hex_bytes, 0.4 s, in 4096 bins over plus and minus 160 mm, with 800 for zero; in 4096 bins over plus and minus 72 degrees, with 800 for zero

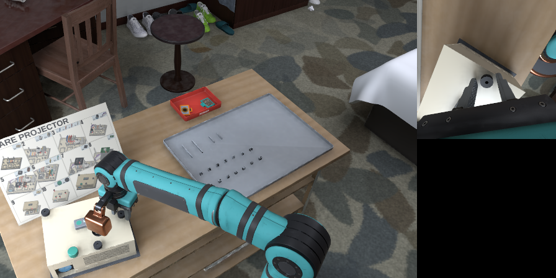R -221 1101 721, 0 100 0, 92 0 -39, 40. Camera 1216, 4 72 70, 100 -6 0

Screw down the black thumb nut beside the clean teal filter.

8008028017FD803BECE41
